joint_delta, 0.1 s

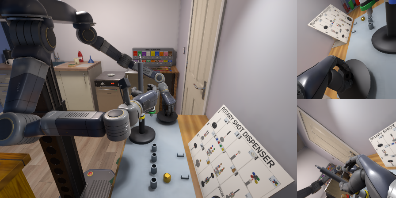R joints 81 37 -76 84 125 -75 5, 441 -176 355, -28 96 2, 96 29 -1, 44, tips 15 17 124, 24 77 126, 6 76 125, -10 40 66, -21 39 59. L joints 34 54 -88 52 89 -41 -51, 580 136 65, 0 0 -100, -56 83 0, 23, tips 15 -27 124, 24 -64 126, 6 -66 125, -10 -40 60, -21 -40 54. Torso joints 786. Base. Camera 485 -734 565, -3 91 -42, 100 4 0

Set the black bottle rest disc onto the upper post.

R501499500500500499499501t500499500i500500500m500500500r500500500l500500500 L536555474593481472594485t502480494i498510497m500510496r500499497l500499498 B500500500
